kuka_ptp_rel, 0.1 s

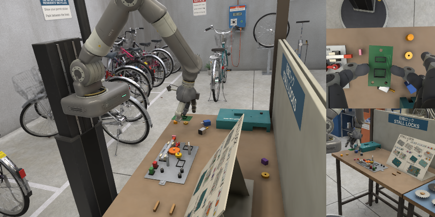R joints -4 38 31 118 -31 49 -61, 402 234 93, -24 -1 -97, -6 100 1, 45, tips 0 -36 158, 30 100 174, 0 32 160, -30 106 171. Torso joints 852. Base. Camera 874 -759 599, -47 80 -38, 88 47 -10

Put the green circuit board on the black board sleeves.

PTP_REL {A1 2.84, A2 -0.97, A3 -0.29, A4 1.50, A5 -0.12, A6 -0.41, A7 -2.44}
GRIP(29.7)
